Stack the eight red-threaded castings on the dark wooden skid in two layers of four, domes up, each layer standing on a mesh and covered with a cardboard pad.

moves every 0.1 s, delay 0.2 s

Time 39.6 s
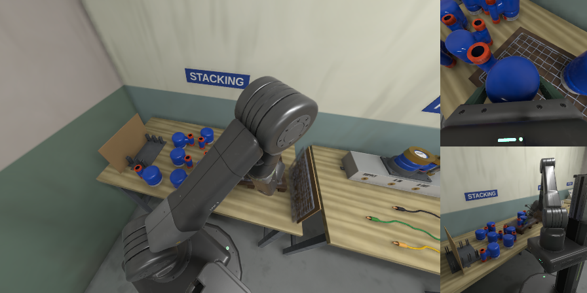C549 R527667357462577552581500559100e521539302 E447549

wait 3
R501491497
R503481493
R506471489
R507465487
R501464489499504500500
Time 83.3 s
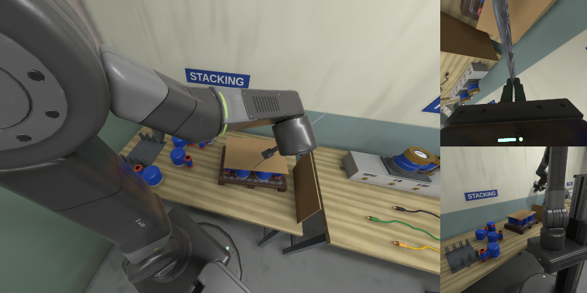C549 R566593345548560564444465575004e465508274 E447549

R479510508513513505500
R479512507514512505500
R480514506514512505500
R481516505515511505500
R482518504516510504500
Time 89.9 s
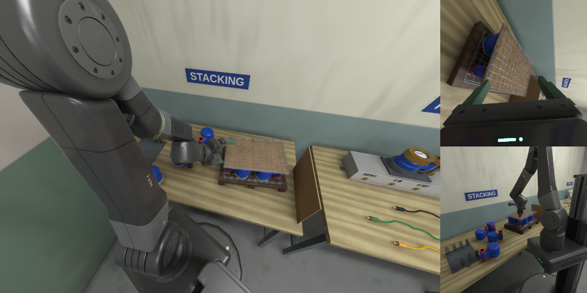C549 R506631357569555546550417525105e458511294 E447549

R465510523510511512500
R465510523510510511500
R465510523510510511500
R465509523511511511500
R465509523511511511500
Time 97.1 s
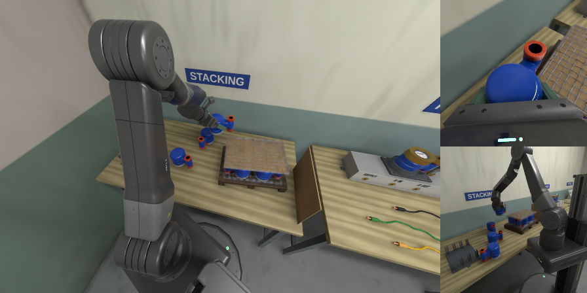C549 R501635409558572539556500417087e464523321 E447549

R548490480500503500500
R548491479500504499500
R547491479500504499500
R547492480500503499500
R548493479500503499500
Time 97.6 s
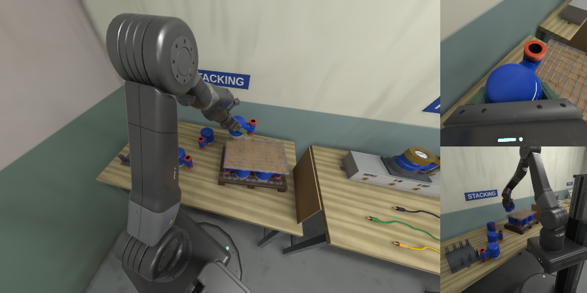C549 R528631398560572535551500414087e475521314 E447549

R547494479500503499500
R545496480501503499500
R538500482501503498500
R529503486500503498500
R518503492
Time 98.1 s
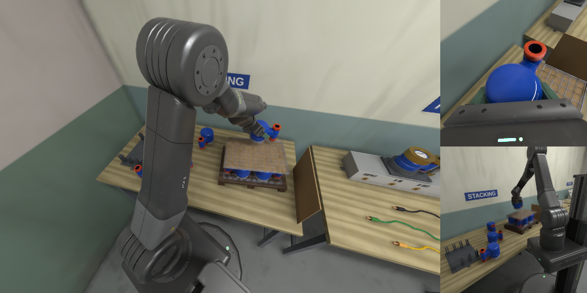C549 R555630388561572532546500411087e487522309 E447549

R508504496
R502502497
hold
R498496499
hold
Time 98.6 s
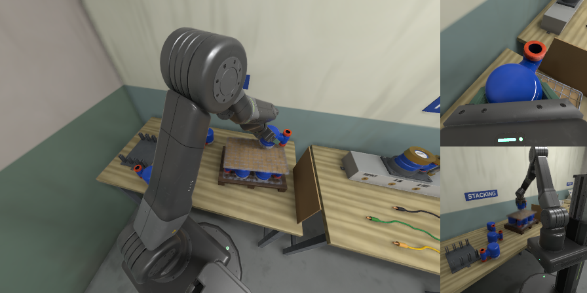C549 R565634383563571531544500410087e492524309 E447549

hold
hold
hold
R497496500
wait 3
R498501499500500498500
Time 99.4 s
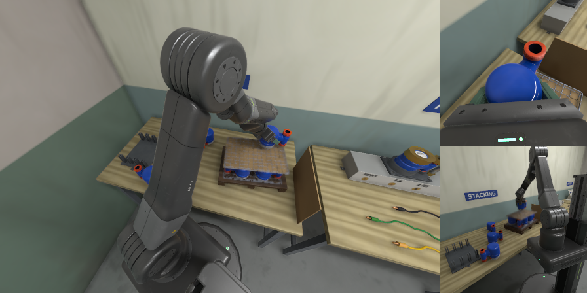C549 R565634383563571531544500410087e492524309 E447549

R497506499500499498500
R497509499
R498508498499499499500
R498505499
R499505500500500500514
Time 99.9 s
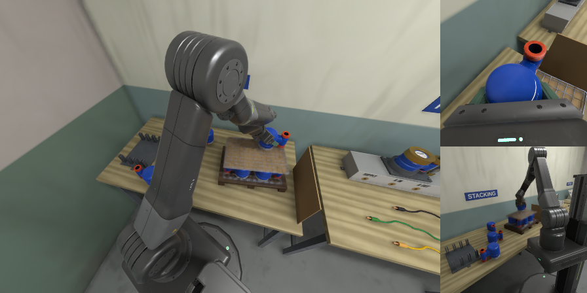C549 R564638383563571531545499411087e493526311 E447549

hold
R499499499500500499500
hold
hold
R499501499
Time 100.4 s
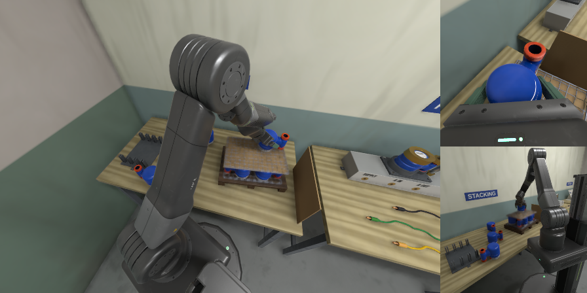C549 R564640384563571532545499411101e495527313 E447549

hold
hold
hold
R495492498
R491482496
R487472493
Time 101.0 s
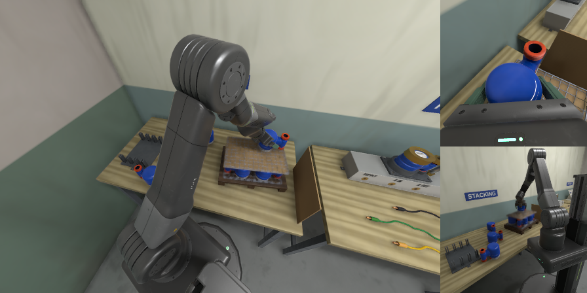C549 R564640383563571531545499411101e494527313 E447549

R483467492
R477469493
R471476495500501501503
R462488497499502502500
R453499499498502503500
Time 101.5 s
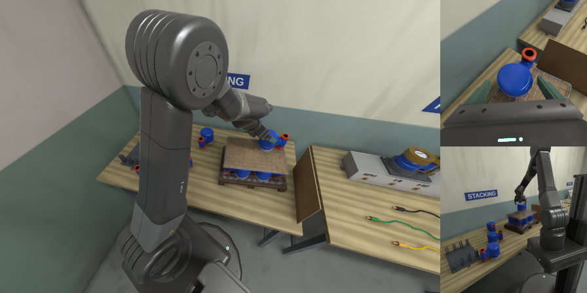C549 R555626380563571531545499411101e485519304 E447549

R449505501499503503500
R448509501499503503500
R447511501499503503500
R447512501499503503500
R448512501499503503500
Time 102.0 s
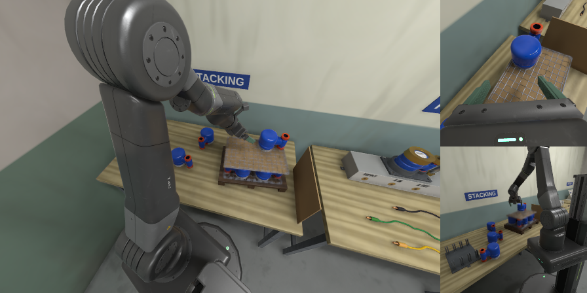C549 R529627380561574527541499409104e473515302 E447549

R448512502499503503500
R448513501499503503500
R448513501499503502500
R448513501499502502500
R448513500499502502500
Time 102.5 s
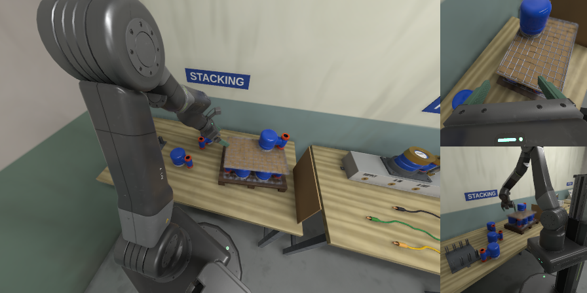C549 R501634381559578522535500406104e464516307 E447549

R449514500499503502500
R449514500500503503500
R448513500500503503500
R448513499499503502500
R449514500499503502500
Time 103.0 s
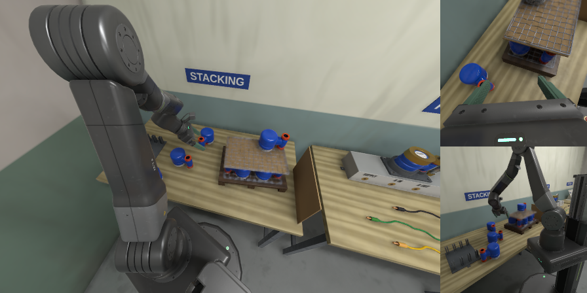C549 R472642382557580518530500405104e453519315 E447549

R450515500500503502500
R450516499500503502500
R452517499500503502500
R460518499
R470517499500501501500
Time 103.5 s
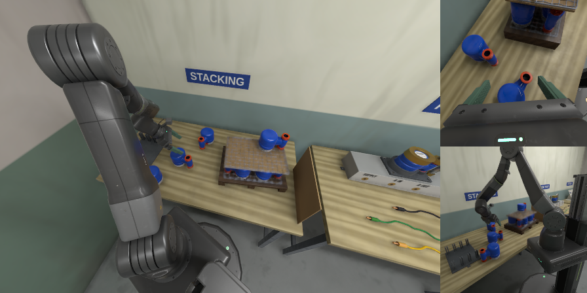C549 R444650382556582514525500403104e439525324 E447549

R482514499500501501500
R493510499500501501500
R498506500
hold
R500500499
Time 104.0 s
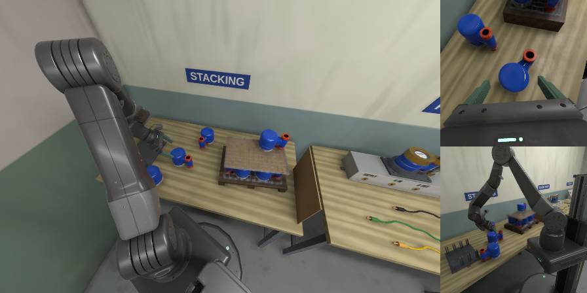C549 R433658382555583512522500402104e430531330 E447549

hold
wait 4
R501499498
R502499498
hold
hold
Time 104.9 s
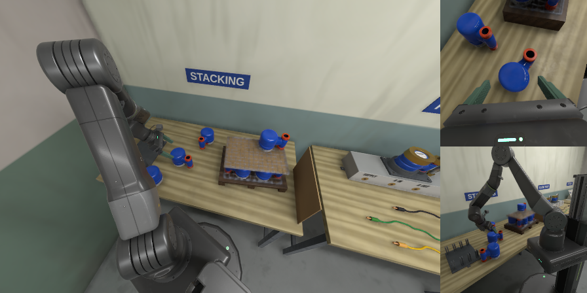C549 R433659382555583512522500402104e430532331 E447549

hold
R503508499
R507518500
R510526502
R512530502
R512530502
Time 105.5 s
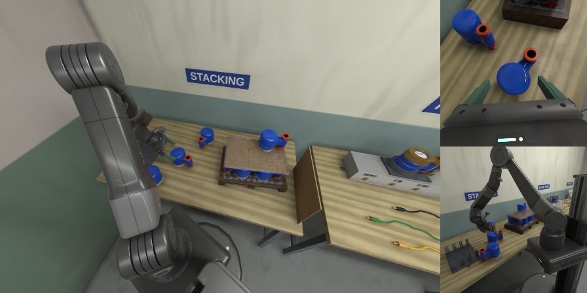C549 R435664382555583512522500402104e430534333 E447549

R511526501
R509519501
R507512500500499501460
R504507500500499500460
R502503500501500500460
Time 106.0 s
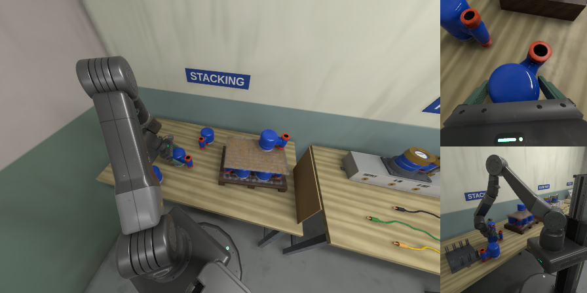C549 R441678384555583512522500403104e430543343 E447549

hold
hold
R501499499500500500460
R501499499500500500490
R501499499500500500490
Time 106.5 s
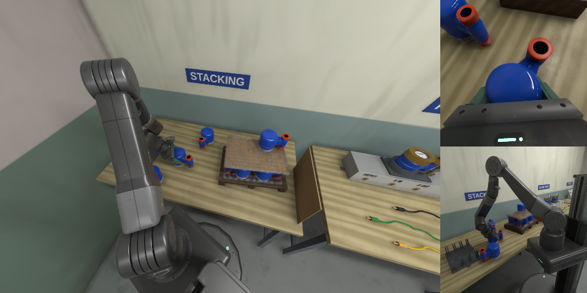C549 R441680384554583513522501403087e431545345 E447549

R501499499500500500490
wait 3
R501493499
R502486499
R504475500500499499500
R508467500
R517460501499498499500
R527458502499496500500
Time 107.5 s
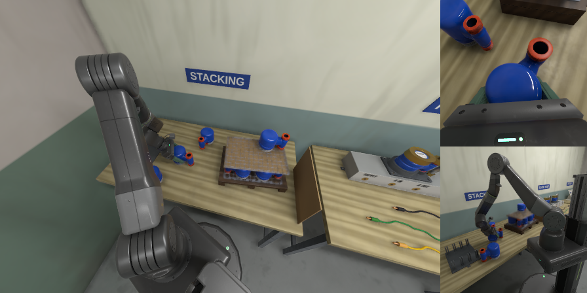C549 R443674384554583513523501403087e432541342 E447549

R535460502500495500500
R539462502500495499500
R540462503499495499500
R541463503499495499500
R542464503500495499500
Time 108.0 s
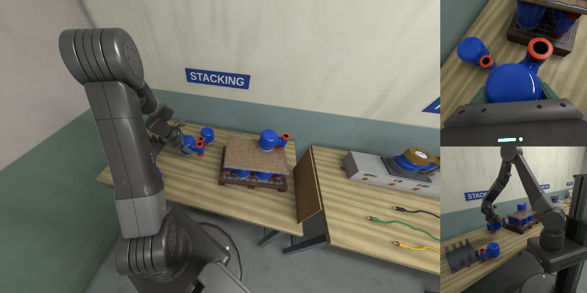C549 R460654386552584517531500405087e445527328 E447549

R543466502500494499500
R545469501500494499500
R546472501501495499500
R548477501501495499500
R550482501500495499500
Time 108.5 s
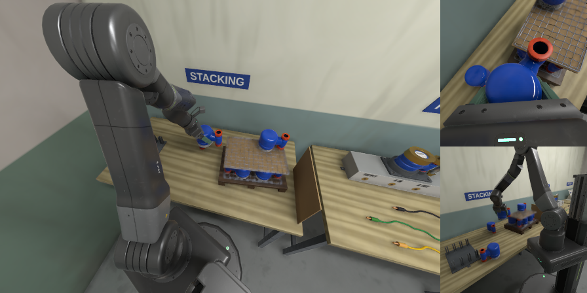C549 R485637388550584522541499409087e458518313 E447549

R552487500500495499500
R550491500501495499500
R543496499501496499500
R533500499500497499500
R520503500500498499500
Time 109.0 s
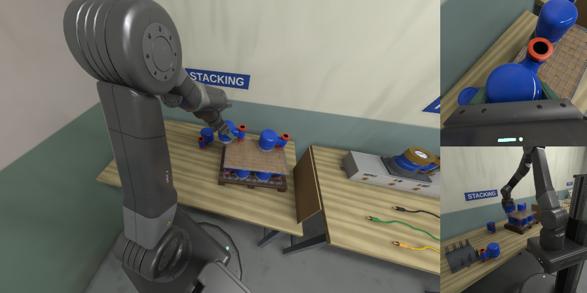C549 R512631389547584528550501414087e469516307 E447549

R509504500
R503502499
R500500499500499499500
hold
R498496499500500498500
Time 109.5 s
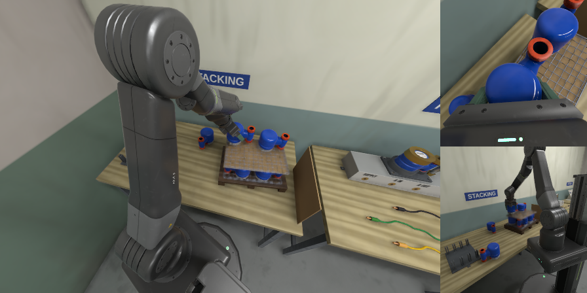C549 R521635389546584529552501415087e475518308 E447549

R498496499
hold
R500497499
R502501498
R503505497
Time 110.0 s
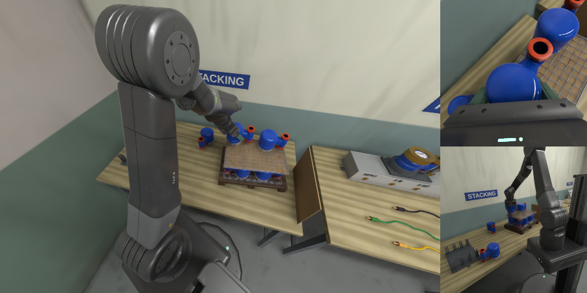C549 R521635389547583529553500415087e475518309 E447549

R503508498
R502508498
R501506498
R500505499501500500513
R500502499
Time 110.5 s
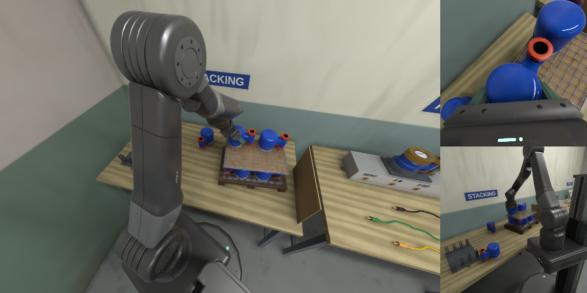C549 R523640388547583529553500415087e477520311 E447549

R499500499
hold
hold
hold
hold
hold
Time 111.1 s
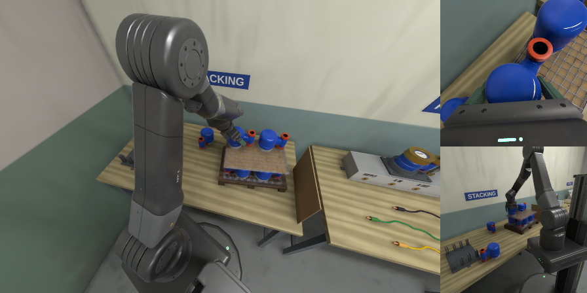C549 R523641389547583530553501415100e478521313 E447549

hold
hold
R499500499
R498500500
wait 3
R497491497
R494482495
R490472493
